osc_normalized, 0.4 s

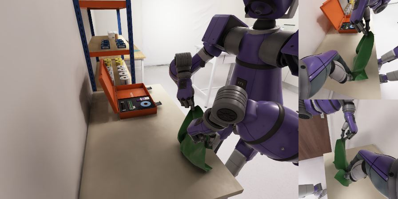R 274 -33 216, -36 15 -92, 73 66 -18, 0, tips 15 40 125, 19 53 126, 7 45 62, -10 43 56. L 351 155 205, -36 14 -92, -41 86 29, 0, tips 14 -37 125, 17 -52 126, 6 -45 63, -10 -43 56. Base. Camera 675 431 599, -32 -80 -50, -93 38 -1

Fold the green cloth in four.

[-0.189, 0.095, 0.334, 0.082, 0.213, -0.007, 1.00, 0.000, 0.000, 0.000, 0.000, 0.000, 0.000, 0.000, 0.000, 0.000, 0.000, 0.000, 0.000, -0.188, 0.103, 0.330, 0.094, 0.218, 0.012, 1.00, 0.000, 0.000, 0.000, 0.000, 0.000, 0.000, 0.000, 0.000, 0.000, 0.000, 0.000, 0.000, 0.000, 0.000, 0.000]
